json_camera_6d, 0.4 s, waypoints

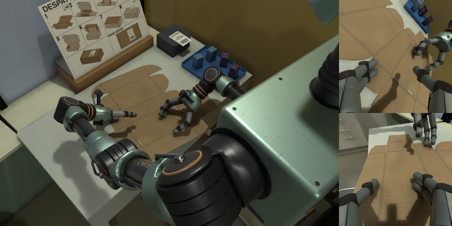R 1 32 1103, -70 69 19, -53 -68 50, 75, tips 0 -46 146, 12 45 146, -12 45 146. L -172 9 1088, 63 7 78, 78 -3 -63, 75, tips 0 47 145, 12 -45 147, -12 -45 147. Base. Camera 926, 3 -60 -80
{"right": {"position": [0.001, 0.032, 1.103], "rotation": [-0.476, -0.245, -0.845, -0.533, -0.683, 0.499], "gripper": 0.075, "thumb": [0.000, -0.046, 0.146], "index": [0.012, 0.045, 0.146], "middle": [-0.012, 0.045, 0.146]}, "left": {"position": [-0.172, 0.009, 1.088], "rotation": [0.021, -0.997, 0.070, 0.778, -0.028, -0.627], "gripper": 0.075, "thumb": [0.000, 0.047, 0.145], "index": [0.012, -0.045, 0.147], "middle": [-0.012, -0.045, 0.147]}, "base": [0.000, 0.000, 0.000]}

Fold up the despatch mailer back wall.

{"right": {"position": [0.002, 0.033, 1.102], "rotation": [-0.476, -0.243, -0.845, -0.534, -0.684, 0.497], "gripper": 0.075, "thumb": [0.000, -0.046, 0.145], "index": [0.012, 0.046, 0.146], "middle": [-0.012, 0.046, 0.146]}, "left": {"position": [-0.170, 0.009, 1.086], "rotation": [0.021, -0.997, 0.071, 0.778, -0.028, -0.628], "gripper": 0.075, "thumb": [0.000, 0.047, 0.145], "index": [0.012, -0.046, 0.146], "middle": [-0.012, -0.046, 0.146]}, "base": [0.000, 0.000, 0.000]}
